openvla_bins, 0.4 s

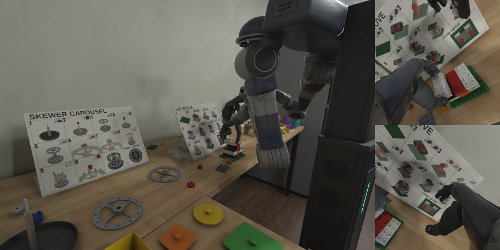R 260 -42 1054, -3 98 21, -79 -15 59, 71, tips 15 4 125, 24 89 125, 6 89 125, -10 40 66, -21 39 60. L 230 81 938, -1 98 21, 72 16 -68, 57, tips 14 -11 124, 24 -84 125, 6 -84 125, -10 -43 56, -22 -42 51. Base. Camera 373, 2 -98 -21

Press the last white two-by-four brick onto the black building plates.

128 128 128 128 128 128 186 128 128 128 128 128 128 128 128 128 128 128 128 128 128 128 127 144 131 128 128 128 113 128 128 128 128 128 128 128 128 128 128 128 128 128 128 128 128 128 128
